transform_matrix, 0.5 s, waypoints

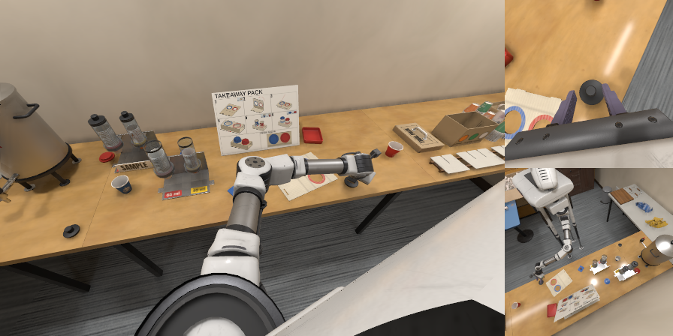R 521 -662 66, 24 -56 -79, -92 -39 -1, 48. Base. Camera 240 -35 703, 60 -30 -74, -45 -89 0
matrix: 0.304 -0.921 0.245 0.521 -0.728 -0.390 -0.564 -0.662 0.614 -0.007 -0.789 0.066; gripper: 0.048
base: 0.000 0.000 0.000

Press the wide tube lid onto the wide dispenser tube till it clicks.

matrix: 0.300 -0.924 0.237 0.525 -0.726 -0.383 -0.571 -0.675 0.619 0.000 -0.786 0.032; gripper: 0.011
